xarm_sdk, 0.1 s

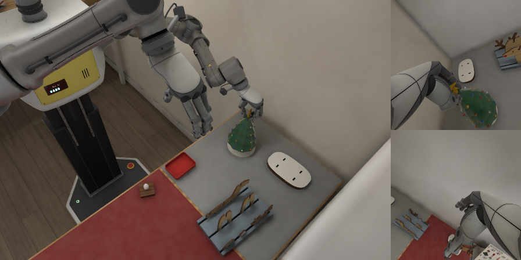R 612 106 649, 0 0 -100, 100 0 0, 104, tips 9 -10 133, 25 112 135, 7 113 135, -11 113 131. L 509 538 217, 0 0 -100, -92 -38 0, 11, tips 16 -37 133, 25 -64 135, 6 -64 135, -11 -60 132. Base. Camera 928 -168 1111, -45 43 -78, 67 74 2
right.set_servo_cartesian([611.8, 105.8, 649.5, -179.9, 0.1, 90.0])
right.set_gripper_position(850)
right.move_thumb(8.8, -10.0, 133.1)
right.move_index(24.9, 112.2, 134.9)
right.move_middle(6.5, 112.7, 135.3)
right.move_ring(-11.4, 113.1, 131.4)
left.set_servo_cartesian([508.9, 538.2, 217.5, -179.9, 0.2, -67.6])
left.set_gripper_position(90)
left.move_thumb(16.4, -37.0, 133.3)
left.move_index(24.5, -64.0, 135.0)
left.move_middle(6.1, -64.3, 135.2)
left.move_ring(-10.9, -59.9, 131.7)
base.move(0.0, 0.0, 0.0)

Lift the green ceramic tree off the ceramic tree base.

right.set_servo_cartesian([611.2, 105.1, 649.8, -179.9, 0.1, 90.0])
left.set_servo_cartesian([508.3, 538.2, 230.2, -179.9, 0.2, -67.6])
left.set_gripper_position(0)
left.move_thumb(17.4, -58.9, 124.3)
left.move_index(22.6, -50.8, 130.0)
left.move_middle(5.9, -56.4, 131.9)
left.move_ring(-11.0, -59.9, 131.8)
base.move(0.0, -0.1, 0.0)
